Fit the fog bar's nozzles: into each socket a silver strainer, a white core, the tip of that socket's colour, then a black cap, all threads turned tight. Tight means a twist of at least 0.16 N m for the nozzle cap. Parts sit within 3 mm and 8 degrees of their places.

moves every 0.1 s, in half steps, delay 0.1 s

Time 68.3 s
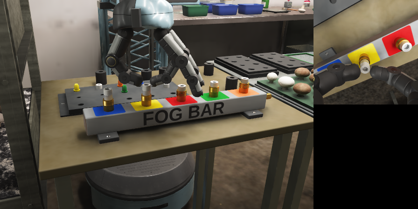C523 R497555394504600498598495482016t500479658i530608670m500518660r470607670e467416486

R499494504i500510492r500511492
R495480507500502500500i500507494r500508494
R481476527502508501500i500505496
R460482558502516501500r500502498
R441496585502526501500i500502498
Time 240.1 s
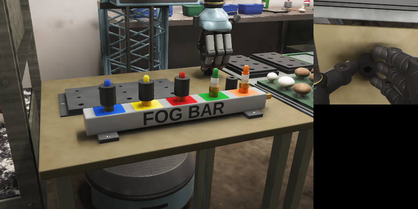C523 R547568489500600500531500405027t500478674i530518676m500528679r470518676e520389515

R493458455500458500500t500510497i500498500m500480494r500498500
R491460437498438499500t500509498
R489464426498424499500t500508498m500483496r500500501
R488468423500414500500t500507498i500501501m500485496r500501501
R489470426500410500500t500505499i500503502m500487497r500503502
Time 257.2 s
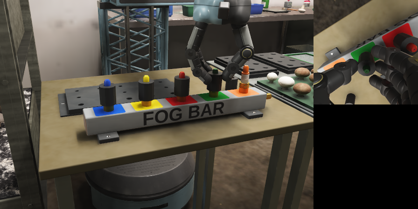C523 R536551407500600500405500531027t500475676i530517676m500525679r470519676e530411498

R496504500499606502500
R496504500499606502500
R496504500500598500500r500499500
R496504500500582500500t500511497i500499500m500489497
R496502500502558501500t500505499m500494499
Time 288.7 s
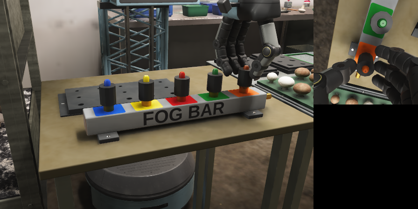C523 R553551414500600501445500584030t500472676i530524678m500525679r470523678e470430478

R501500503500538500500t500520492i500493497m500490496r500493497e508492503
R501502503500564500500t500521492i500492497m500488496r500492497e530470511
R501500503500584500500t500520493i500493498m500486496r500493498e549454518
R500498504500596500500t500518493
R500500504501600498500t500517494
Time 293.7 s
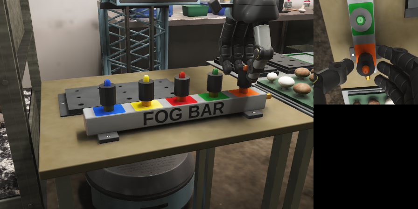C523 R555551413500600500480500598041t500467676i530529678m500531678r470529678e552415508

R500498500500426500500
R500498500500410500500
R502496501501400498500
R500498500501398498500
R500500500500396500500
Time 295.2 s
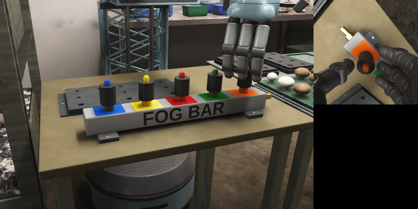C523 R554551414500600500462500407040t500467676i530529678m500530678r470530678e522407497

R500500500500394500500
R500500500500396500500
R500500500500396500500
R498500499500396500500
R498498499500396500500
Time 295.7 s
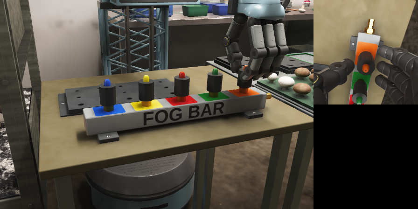C523 R554551414500600500551500414040t500467676i530529678m500530678r470530678e511408493

R500498500500396500500
R500500500500396500500e447514481
R499502502500396500500
R498500499500396500500
R500498500500396500500
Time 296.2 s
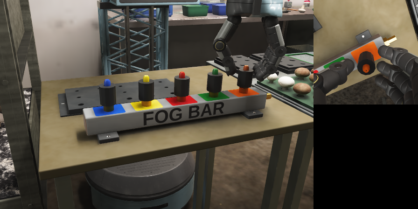C523 R553551414500600500599500488040t500467676i530529678m500530678r470530678e499411488

R500500500500398500500
R499502502500400500500
R500500500500400500500
R500498500500400500500
R500500500500400500500
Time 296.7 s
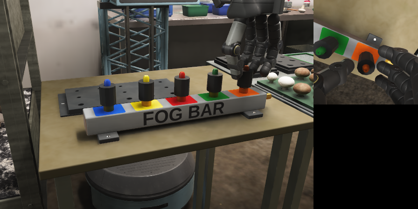C523 R553551414500600500571500570040t500467676i530529678m500530678r470530678e488416485

R498502499498400499500
R497504501498402499500e459530485
R500504500497404501500
R500502500499408502500t500503500i500498500m500497500r500498500
R500500500500420500500t500505500i500496500m500495500r500495500
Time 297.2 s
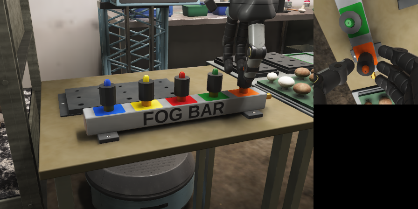C523 R553552414500600500493500600040t500467676i530529678m500530678r470530678e478422481

R500500500500440500500m500495500
R498502499500470500500t500505500i500496500m500495500r500495500
R502500501t500499500i500496500m500495500r500495500
R499500502500500500500t500499500i500496500m500499500
R499500502500510500500t500507498i500498499m500497499r500498499
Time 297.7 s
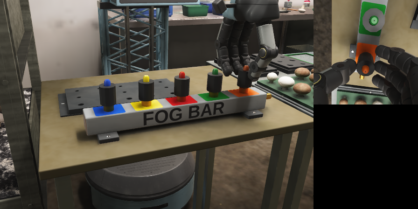C523 R553552414500600500459500591030t500471676i530524678m500525678r470523678e475426479

R500500500500532500500t500518494i500495498m500493497r500495498
R502500501500558500500t500526490i500491497m500489496r500491496e515486506
R502500501500578500500t500523491m500488496
R499500504501592498500i500493498m500485495r500493498
R500500504501598498500t500519493i500497499m500483495r500497500
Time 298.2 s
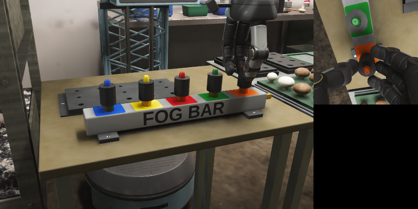C523 R553552413500600500500500600027t500477675i530515675m500526678r470514674e477424480

R502498505501600498500t500517494i500499500m500484496r500499501
R502500505502602501500t500515495i500501501r500501501
R503500503502602501500t500513496i500502501m500485496r500502501
R503500503500602500500t500510497i500503501m500488497r500503501
R504500501500602500500t500508497i500504501m500490497r500504501e539480514
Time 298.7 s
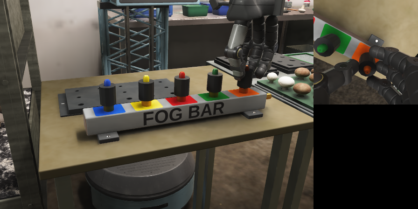C523 R553552414500600501577500564027t500477675i530514675m500527678r470513675e487417484

R504500501500602500500t500507498i500504501m500490498r500504501
R504502500500604500500t500506498m500489497
R504500500500606500500t500507498
R503502499500606500500t500508497m500489497
R501502498500606500500t500511497i500499500m500488497r500499500
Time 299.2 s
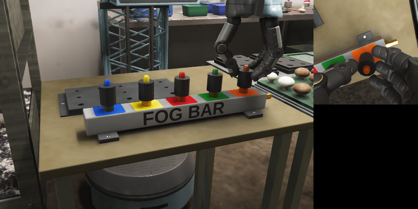C523 R553552414500600500598500480027t500475676i530518676m500526678r470517676e497412488

R501500498500606500500
R501502498500608500500t500511496
R501502496500608500500
R500502496500608500500t500510497e544496514
R500502496500606500500t500513496i500498500m500486496r500498500
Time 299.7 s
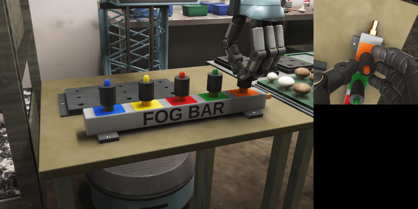C523 R554552414500600500543500410027t500476675i530517676m500526678r470517676e509409492

R499502497500606500500t500521492i500494498m500482494r500494498
R499502497499606502500t500522491
R497502497499608502500t500522491i500494498m500481494r500494498
R495502496499608502500m500480494
R495502496500608500500m500479494
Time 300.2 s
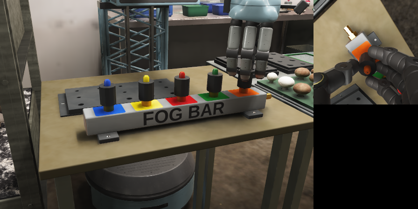C523 R555551414500600500455500411026t500477675i530511674m500526678r470510674e521408497

R495502496500606500500
R492502497500606500500e540506513
R492502499502608501500e540508513
R492502499502608501500e542510513
R494504500499608502500e545512517
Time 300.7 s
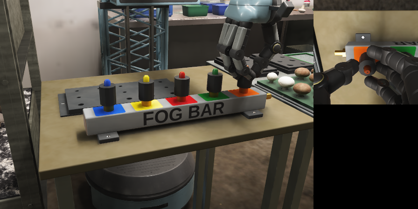C523 R555551413501600500402501482026t500477675i530510674m500526679r470509674e532409501

R493504502499606502500
R492504504500606500500
R492504504502606501500
R492502504502606501500
R494504504501604503500t500519493m500481494
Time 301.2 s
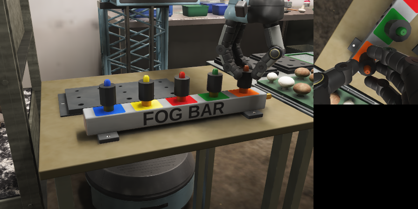C523 R555551413500600500426500567026t500477675i530510674m500526679r470509674e543412505

R496504505499594502500t500509497m500491498
R500502506500578500500t500499500m500501500
R504502508500552500500i500501500r500501500
Rt500499500m500501500
Ri500502500r500502500
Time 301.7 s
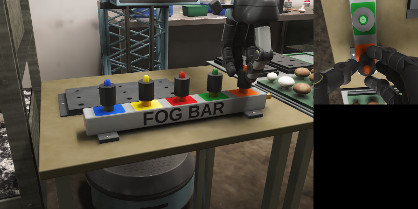C523 R555551413500600500480500598030t500475676i530510674m500527679r470509674e552416508

Rt500499499i500503500m500502499r500503500
Rt500496499i500508501m500505499r500508501
Rt500491500i500515503m500507500r500516503
Rt500490500i500515503m500504500r500516503
Rt500494501i500512503m500501500r500513503
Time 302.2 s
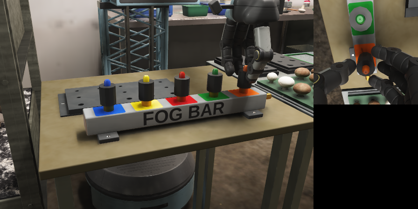C523 R555551413500600500481500598040t500469675i530521676m500533678r470520676e552416508

Rt500499501i500507502m500498500
R498494499t500499500i500507501m500501499r500507501
R498478499t500496500i500508501m500505500r500508501
R497452508500496500500t500492500i500511500m500509500r500511500e508480524
R494424521500482500500t500489500i500512500m500511500r500512500e504458542
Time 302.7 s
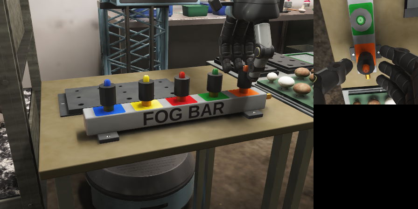C523 R555549413500600500481500598048t500463676i530534678m500535678r470534678e552415509

R491408537500464500500t500490500i500510500m500509500r500510500e488434551
R487400548500444500500
R486414550502442501500
R492438540502458501500
R495464524502478501500
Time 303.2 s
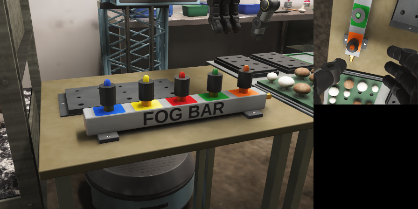C523 R552527423500600500447500585069t500453676i530545678m500545678r470545678e548399521

hold
hold
hold
hold
hold
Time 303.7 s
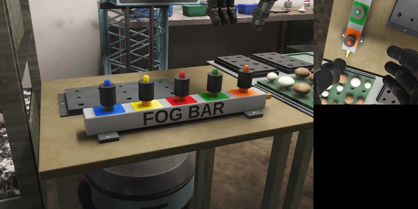C523 R552524425500600500442500581069t500453676i530545678m500545678r470545678e545395524

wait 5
R500498500500498500500
hold
hold
hold
hold
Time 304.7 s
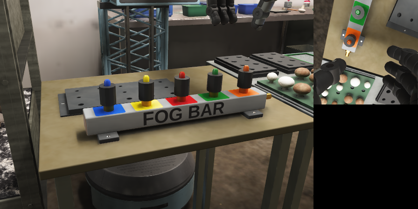C523 R552524425500600500441500581069t500453676i530545678m500545678r470545678e545395524

hold
hold
hold
hold
hold
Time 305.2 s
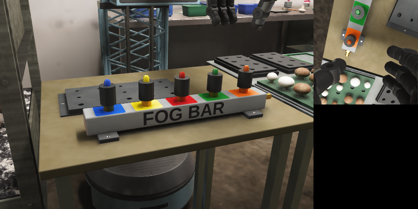C523 R552524425500600500441500581069t500453676i530545678m500545678r470545678e545395524

done
